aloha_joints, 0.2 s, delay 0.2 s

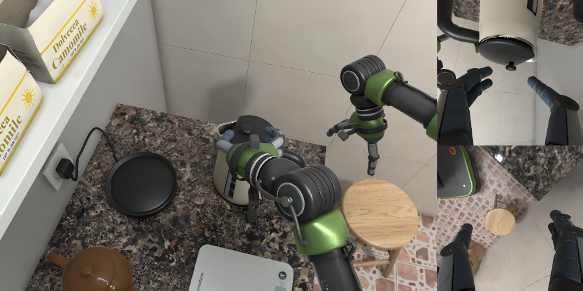R joints 0 39 37 0 -116 0, 600 -221 35, 0 0 -100, 100 0 0, 126, tips 0 -75 146, 12 74 147, -12 74 147. L joints -12 5 109 -26 -56 -88, 665 95 257, 68 -46 -57, 56 83 -1, 59, tips 0 39 145, 12 -38 146, -12 -38 146. Torso joints 816. Camera 351 380 869, 45 -30 -84, -53 -85 3
[-0.206, 0.092, 1.908, -0.449, -0.970, -1.533, 0.47, 0.000, 0.039, 0.145, 0.012, -0.038, 0.146, -0.012, -0.038, 0.146, 0.000, 0.683, 0.638, 0.000, -2.018, 0.000, 1.00, 0.000, -0.075, 0.146, 0.012, 0.074, 0.147, -0.012, 0.074, 0.147, 0.816]

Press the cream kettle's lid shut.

[-0.092, 0.152, 1.769, -0.361, -0.855, -1.612, 0.48, 0.000, 0.039, 0.145, 0.012, -0.038, 0.147, -0.012, -0.038, 0.147, 0.000, 0.680, 0.643, 0.000, -2.021, 0.000, 1.00, 0.000, -0.075, 0.146, 0.012, 0.074, 0.147, -0.012, 0.074, 0.147, 0.816]
